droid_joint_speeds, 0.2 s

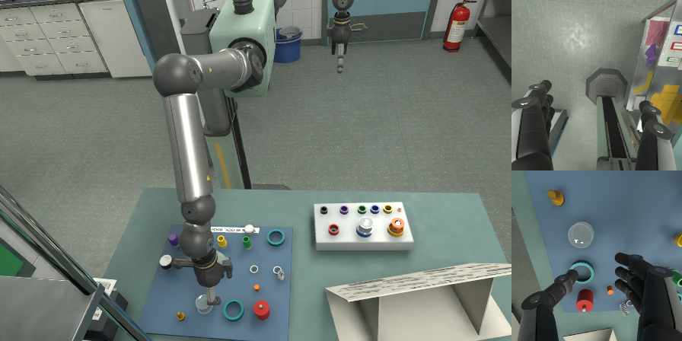R joints 21 125 -95 89 -19 35 -18, 49 -768 83, 2 2 -100, -7 100 2, 56, tips 0 -38 145, 23 35 146, 0 36 147, -23 35 146. L joints 130 39 -110 134 -73 26 -86, 380 155 236, 0 0 -100, 0 -100 0, 126, tips 0 76 145, 23 -74 147, 0 -74 147, -23 -74 147. Torso joints 768. Base. Camera 313 -1157 945, -19 68 -71, 98 14 -12

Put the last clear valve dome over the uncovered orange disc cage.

[0.20, -0.19, -0.52, -0.47, 0.27, 0.24, -0.16, 0.56, 0.000, 0.000, 0.000, 0.000, 0.000, 0.000, 0.000, 0.000, 0.000, 0.000, 0.000, 0.000, 0.00, 0.00, 0.00, -0.01, 0.00, 0.00, -0.01, 0.00, 0.000, 0.000, 0.000, 0.000, 0.000, 0.000, 0.000, 0.000, 0.000, 0.000, 0.000, 0.000, 0.000, 0.000, 0.000, 0.00]
